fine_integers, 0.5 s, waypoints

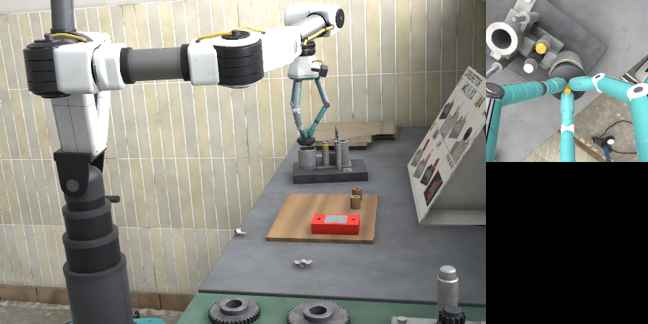R 574 120 120, -2 3 -100, -100 -7 1, 4, tips 0 -7 199, 8 4 199, -7 5 199. Base. Camera 555 -1408 468, -10 96 -26, 99 8 -7
57450,12030,12000,-22955,21313,456,353,0,-736,19933,752,445,19891,-690,478,19918,0,0,0

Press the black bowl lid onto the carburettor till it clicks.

57633,12245,11400,-22901,21277,451,0,0,158,19634,-243,-152,19493,409,-318,19438,-2,-46,1
